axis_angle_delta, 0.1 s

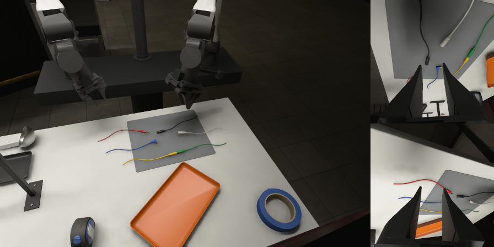R 304 -187 100, 23 36 -91, -38 89 26, 30. L 382 101 101, 21 -38 -90, 93 36 6, 30. Camera 934 -78 595, -67 22 -71, 26 96 5

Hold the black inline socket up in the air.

right position: 0.8 0.5 -0.5; rotation: -0.40 -0.35 0.85 8.0
left position: 0.3 -1.1 -0.8; rotation: 0.59 -0.39 -0.71 2.5
